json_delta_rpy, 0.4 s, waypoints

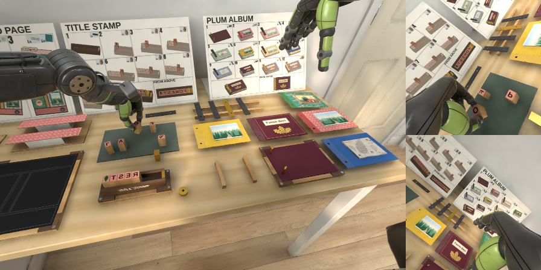R 420 -327 278, 0 0 -100, 100 0 0, 96, tips 15 -12 123, 21 106 124, 4 106 125, -13 107 122, -28 104 102. L 563 41 70, 0 0 -100, -83 56 0, 6, tips 15 -31 124, 16 -60 125, 6 -44 66, -9 -41 58, -21 -40 53. Base. Camera 102 -25 417, 70 -21 -68, -28 -96 0

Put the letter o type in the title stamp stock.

{"right": {"position": {"x": 0.1, "y": 0.1, "z": 0.0}}, "left": {"position": {"x": -42.9, "y": -2.0, "z": 21.6}, "rotation": {"roll": 0.1, "pitch": 0.0, "yaw": 10.4}, "grip": 0.00, "thumb": {"thumb_x": 2.0, "thumb_y": -16.8, "thumb_z": -5.1}, "index": {"index_x": 3.2, "index_y": 15.8, "index_z": -5.4}, "middle": {"middle_x": 0.0, "middle_y": -1.0, "middle_z": -2.4}, "ring": {"ring_x": -0.5, "ring_y": -0.9, "ring_z": -1.2}, "little": {"little_x": 0.2, "little_y": -0.6, "little_z": -0.9}}}
